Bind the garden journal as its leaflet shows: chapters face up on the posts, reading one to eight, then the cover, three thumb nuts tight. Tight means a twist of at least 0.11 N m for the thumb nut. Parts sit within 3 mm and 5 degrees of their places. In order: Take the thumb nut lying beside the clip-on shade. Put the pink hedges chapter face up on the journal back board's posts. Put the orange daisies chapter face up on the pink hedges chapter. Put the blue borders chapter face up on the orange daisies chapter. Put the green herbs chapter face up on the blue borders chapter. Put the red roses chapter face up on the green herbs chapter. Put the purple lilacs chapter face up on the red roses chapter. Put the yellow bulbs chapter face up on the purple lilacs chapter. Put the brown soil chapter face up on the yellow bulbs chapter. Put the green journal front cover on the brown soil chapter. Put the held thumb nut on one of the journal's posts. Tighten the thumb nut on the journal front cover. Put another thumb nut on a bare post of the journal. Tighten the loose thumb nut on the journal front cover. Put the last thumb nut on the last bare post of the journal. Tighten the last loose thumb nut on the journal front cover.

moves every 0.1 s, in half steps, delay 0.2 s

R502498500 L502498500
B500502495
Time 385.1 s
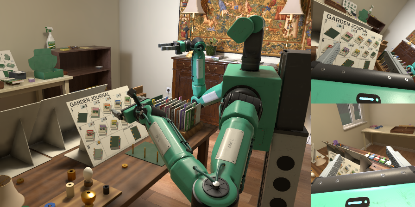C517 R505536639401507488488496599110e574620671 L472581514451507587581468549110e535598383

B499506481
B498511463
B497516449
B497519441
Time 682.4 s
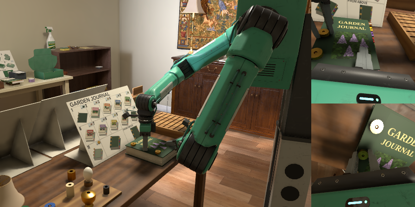C517 R491641536501600500501500600024e537562613 L515639548431538561566500575000e531591430

R500500500500524500492
R500500500500564500500
R500500500500592500500
R500500500500600500500
R500500500500600500500
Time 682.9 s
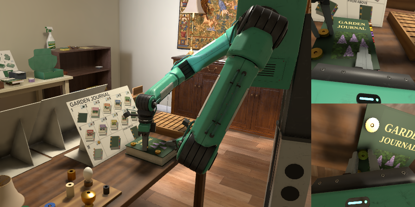C517 R491641536501600500523500597024e539564612 L515639548431538561566500575000e531591430

R500498498500600500500
R500498498500600500500
R500498498500602500500
R500498498498602500500
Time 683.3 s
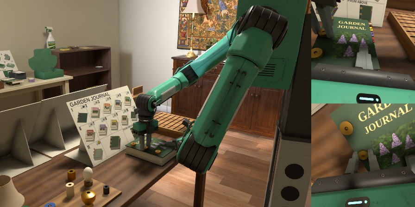C517 R491641536500600500577500563024e544571611 L515639548431538561566500575000e531591430

R500498498498602500500
R500498498500580500500
R500500500500538500500
R500500500500510500500
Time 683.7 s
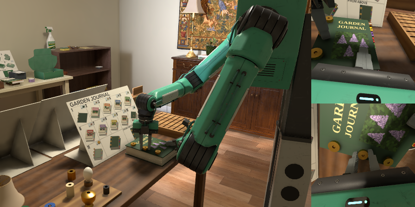C517 R491641536500600499599500483025e551579607 L515639548431538561566500575000e531591430

R500500502500502500500
hold
R500500502500508500500
R500500502500522500500e502502498
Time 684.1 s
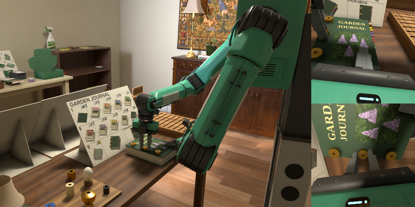C517 R491641536500600500594500466024e552580606 L515639548431538561566500575000e531591430

R500500500500524500500
hold
hold
hold
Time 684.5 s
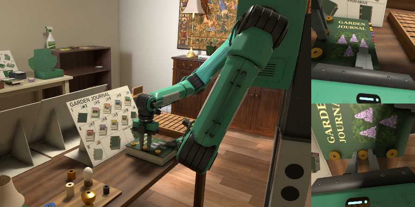C517 R491641536500600500591500458024e553581605 L515639548431538561566500575000e531591430

hold
R500500500500500500515
R500500500500500500511
hold
hold
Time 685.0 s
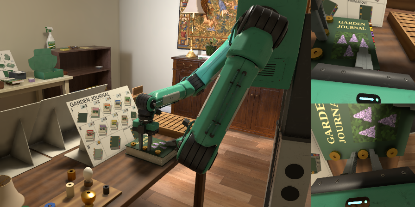C517 R491641536500600500589500455039e553581605 L515639548431538561566500575000e531591430

R502492502
R502478502
R491472507500484500500
R479476516500458500500
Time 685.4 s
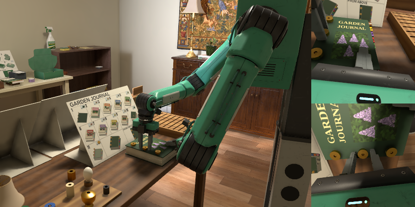C517 R491640536500600500589500455035e553581605 L515639548431538561566500575000e531591430

R466484525500434500500
R458492531500418500500
R454498531500410500500
R456500531500414500500
